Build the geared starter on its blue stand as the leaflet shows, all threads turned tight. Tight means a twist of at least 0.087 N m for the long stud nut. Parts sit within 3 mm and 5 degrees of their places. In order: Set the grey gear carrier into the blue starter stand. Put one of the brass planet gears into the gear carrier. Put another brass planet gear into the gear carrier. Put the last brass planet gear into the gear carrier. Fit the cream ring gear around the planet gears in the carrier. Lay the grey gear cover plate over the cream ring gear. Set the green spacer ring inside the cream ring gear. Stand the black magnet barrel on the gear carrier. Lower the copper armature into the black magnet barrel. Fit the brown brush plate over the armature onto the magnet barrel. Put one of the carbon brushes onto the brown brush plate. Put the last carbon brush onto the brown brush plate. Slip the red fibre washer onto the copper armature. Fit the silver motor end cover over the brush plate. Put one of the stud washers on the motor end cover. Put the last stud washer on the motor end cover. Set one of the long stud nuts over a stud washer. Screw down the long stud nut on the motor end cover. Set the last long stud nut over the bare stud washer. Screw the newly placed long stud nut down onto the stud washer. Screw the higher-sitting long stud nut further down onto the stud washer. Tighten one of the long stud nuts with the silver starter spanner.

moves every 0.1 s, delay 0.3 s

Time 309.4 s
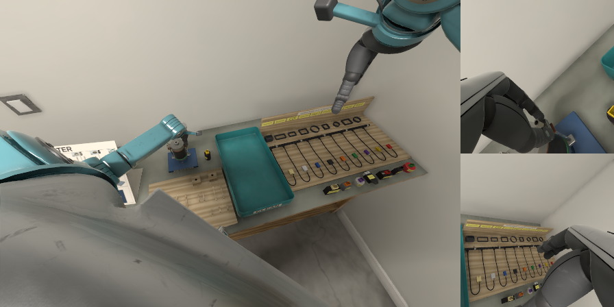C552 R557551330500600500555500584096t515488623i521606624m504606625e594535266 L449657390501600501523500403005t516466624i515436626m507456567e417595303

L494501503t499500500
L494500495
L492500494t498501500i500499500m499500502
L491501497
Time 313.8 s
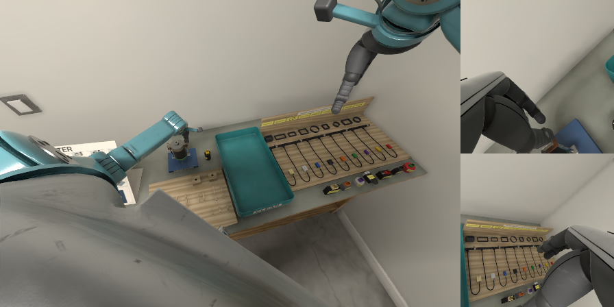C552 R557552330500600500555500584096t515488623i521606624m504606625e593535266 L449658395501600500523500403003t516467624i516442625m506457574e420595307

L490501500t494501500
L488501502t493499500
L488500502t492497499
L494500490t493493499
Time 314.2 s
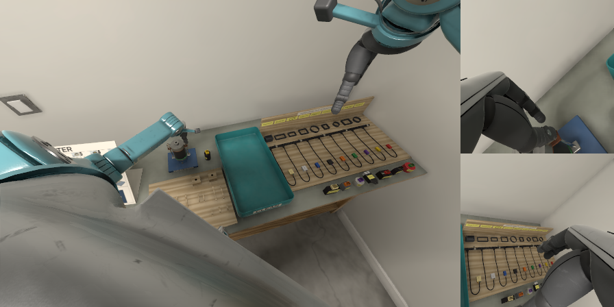C552 R557552330500600500555500584096t515488623i521606624m504606625e593535266 L447658394501600501523500403004t520468625i516440626m506457575e418594306

L502500478t495492498
L505500483t495494498
L505500497
L507501505t503501500
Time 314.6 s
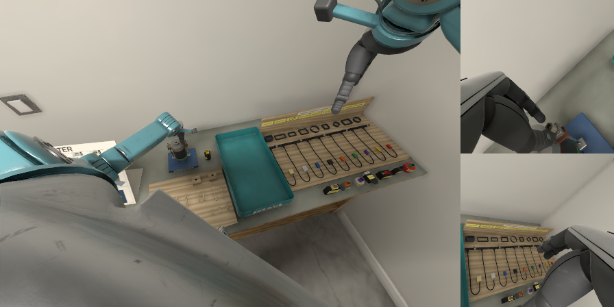C552 R557552330500600500555500584096t515488623i521606624m504606625e594535266 L444658392501600501523500403006t516470625i516440626m506457575e416594304

L509500505
L510500503t503503501
L510500500i500503499
L510500497
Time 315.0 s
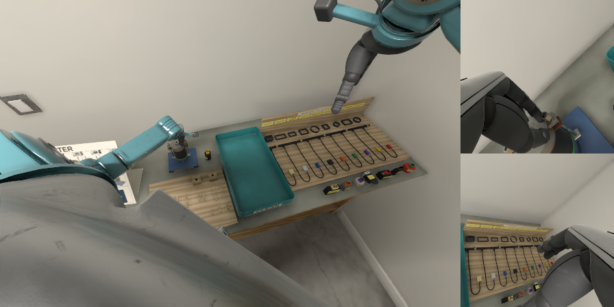C552 R557552330500600500555500584096t515488623i521606624m504606625e594535266 L446658389500600501523501403001t512464623i515439626m506457575e416595303

L509500495i500505498
L505501496t501500500
L502500498i500503499
Li500499500
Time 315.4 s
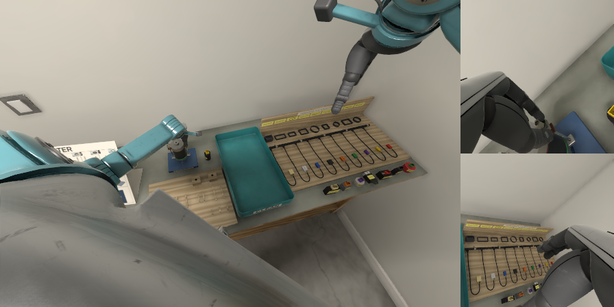C552 R557552330500600500555500584096t515488623i521606624m504606625e594535266 L449658390501600501523501403005t514467624i515437626m506457575e418596303

Li500498501
hold
L498500508
L495500521
L493500522
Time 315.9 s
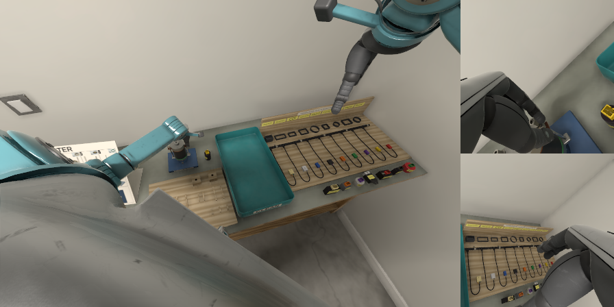C552 R557552330500600500555500584096t515488623i521606624m504606625e594535266 L451658389501600501523500403003t515467624i516440625m506457575e418596303

L493500509
L494500497
L493500494t498500500
L491500495
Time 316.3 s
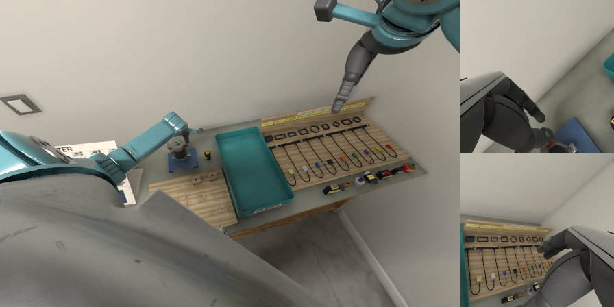C552 R557552330500600500555500584096t515488623i521606624m504606625e594535266 L449658395501600500523500403004t516467624i516439625m506457575e420595307

L490500498t495501500
L489501501t494500500
L488501504t493498499
L491500497t493494499e492496499
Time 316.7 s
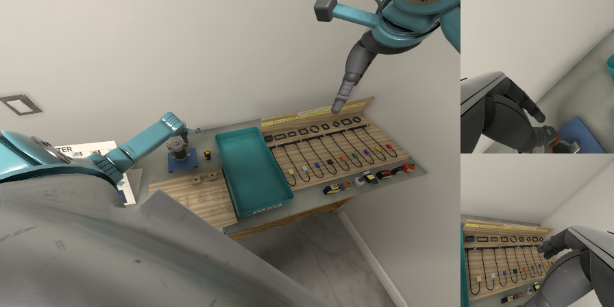C552 R557552330500600500555500584096t515488623i521606624m504606625e593535266 L447658394501600501523500403004t519467625i516439625m506457575e418595306

L500499483t496493498
L504500479t495493498
L506500490t498497499
L506500502t502501500
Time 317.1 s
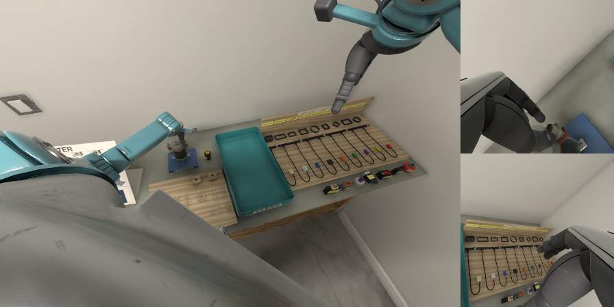C552 R557552330500600500555500584096t515488623i521606624m504606625e594535266 L444658393501600500523500403008t516471625i516439625m506457575e416594305

L508501506t503502501i500501500
L510500504i500501500
L510500501
L509500498t501500500i500504499
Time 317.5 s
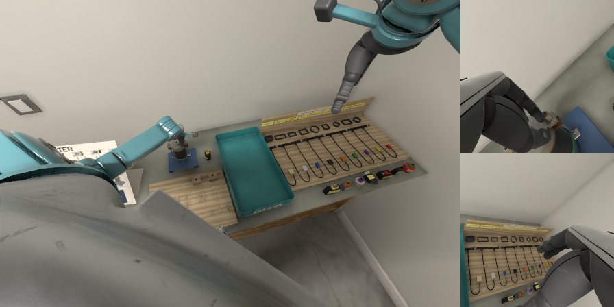C552 R557552330500600500555500584096t515488623i521606624m504606625e594535266 L445658389500600501523501403002t512465624i516439626m506457575e415594303

L509500496
L506500503i501505499
L499501518i501505499
L494500521i500502499
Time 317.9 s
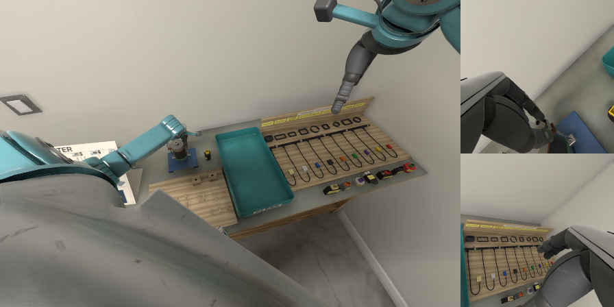C552 R557552330500600500555500584096t515488623i521606624m504606625e594535266 L449658390501600501523501403005t514467625i515436626m506457575e417595303

L493500509i500499500
L494500497
L493500494
L491500496
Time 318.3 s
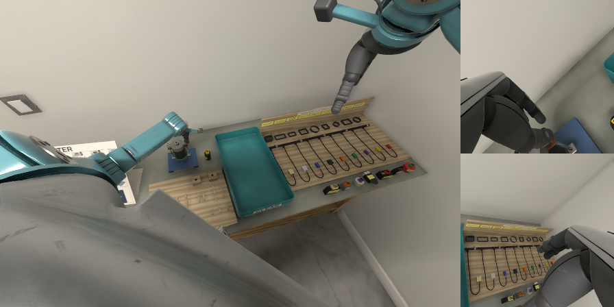C552 R557552330500600500555500584096t515488623i521606624m504606625e594535266 L449658395501600500523500403003t515467624i516441625m506457575e420595307

L490500498t496501500
L489500501t494500500
L487500503t492498499
L490500497t492495498
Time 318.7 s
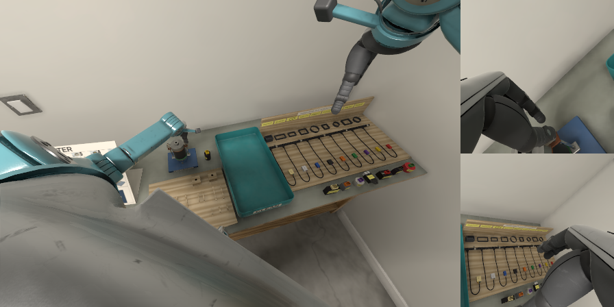C552 R557552330500600500555500584096t515488623i521606624m504606625e593535266 L447658394501600501523500403003t520467625i516440625m506457575e418594306

L498500483t493492498
L504500479t494493498
L507500490t500498500
L507500502t504501501
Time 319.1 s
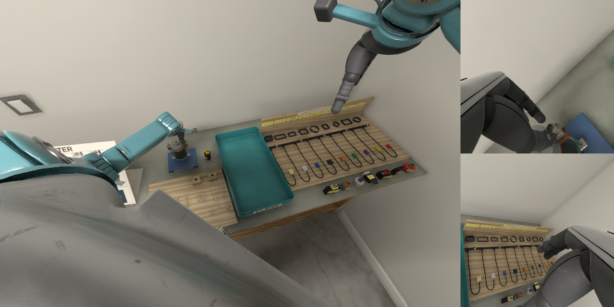C552 R557552330500600500555500584096t515488623i521606624m504606625e594535266 L444658393501600500523500403007t516471625i516440625m506457575e416594305

L507500506
L509500505
L511500502
L510500498
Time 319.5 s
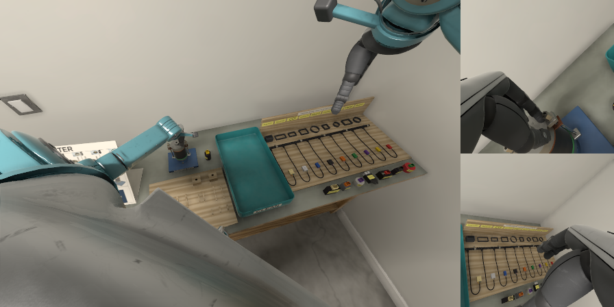C552 R557552330500600500555500584096t515488623i521606624m504606625e594535266 L446658389500600501523501403003t513466624i515439625m506457575e415595302

L510500495i500504499
L505501503
L498501518i500505499
L494500522i500502500
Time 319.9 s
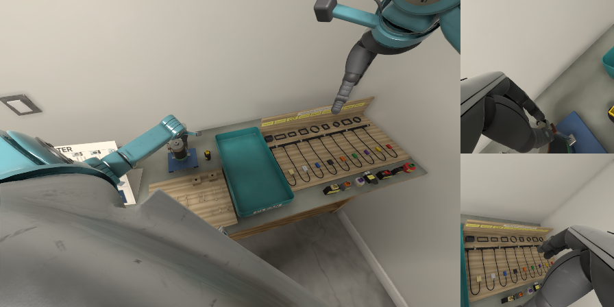C552 R557552330500600500555500584096t515488623i521606624m504606625e594535266 L449658390501600501523501403005t515467625i515437626m506457575e417596303

L494499510i500499500
L494500497
L493500494
L491500496
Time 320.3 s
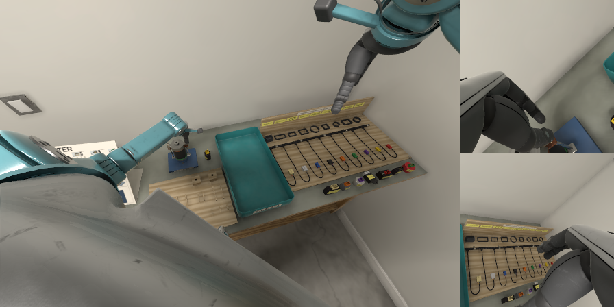C552 R557552330500600500555500584096t515488623i521606624m504606625e594535266 L449658395501600500523500403003t515467625i516441625m506457575e421595307

L490500498t496500499e492496500
L489500501t493500499
L487500503
L491500496t491495498
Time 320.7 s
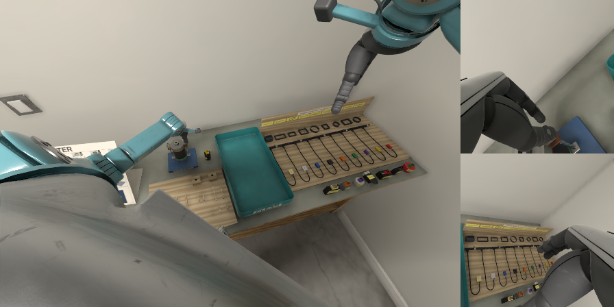C552 R557552330500600500555500584096t515488623i521606624m504606625e593535266 L447658394501600501523500403003t520467625i516440625m506457575e418595306

L499500483t494492498
L506500480t500496499
L507500491t503499500
L507500502t504501501
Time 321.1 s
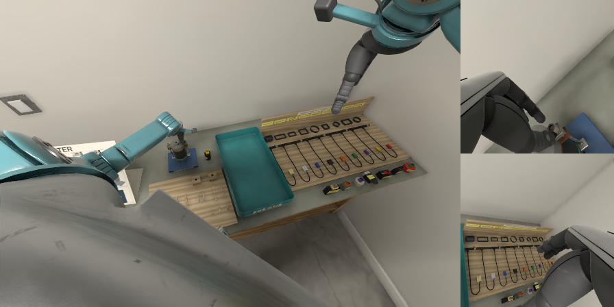C552 R557552330500600500555500584096t515488623i521606624m504606625e594535266 L444658393501600500523500403006t513469624i516440625m506457575e416593305

L508501506
L510500505
L511500501
L510500498i500503500
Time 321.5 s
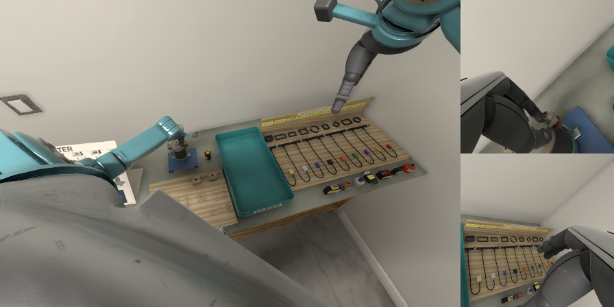C552 R557552330500600500555500584096t515488623i521606624m504606625e594535266 L445658389500600501523501403003t514466624i515439625m506457575e415594303

L509500496i500504500
L505500503i501505499
L498501518i501504499
L494500522i500501499
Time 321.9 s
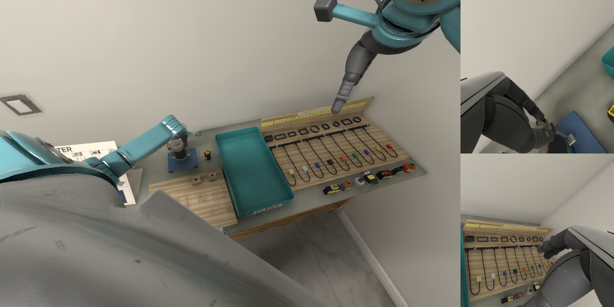C552 R557552330500600500555500584096t515488623i521606624m504606625e593535266 L449658390501600501523501403006t515467624i515436626m506457575e417595303

L494500510i500499500
L494500498
L492499494
L491500495t497499499
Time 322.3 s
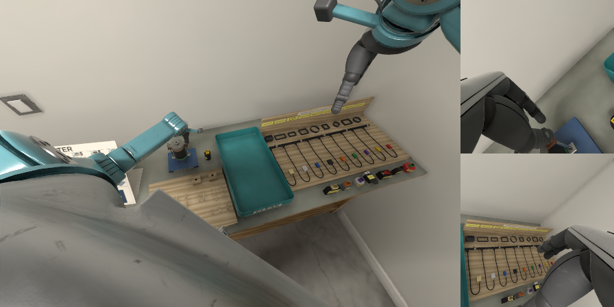C552 R557552330500600500555500584096t515488623i521606624m504606625e594535266 L449658395501600500523500403003t515467625i516441625m506457575e420595307

L490500499
L489500502t494498499
L487500504t493497499
L488500504t492494499
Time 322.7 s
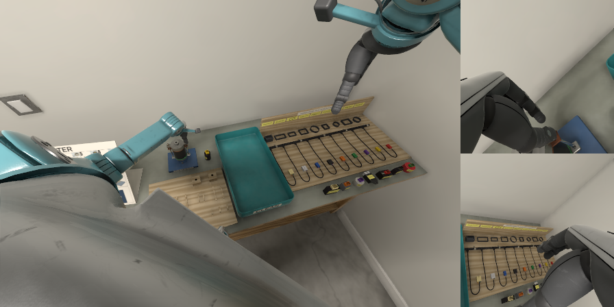C552 R557552330500600500555500584096t515488623i521606624m504606625e593535266 L447658394501600501523500403004t519468625i516440625m506457575e418594306

Lt492491498
Lt498494499
Lt502499500
Lt504501500
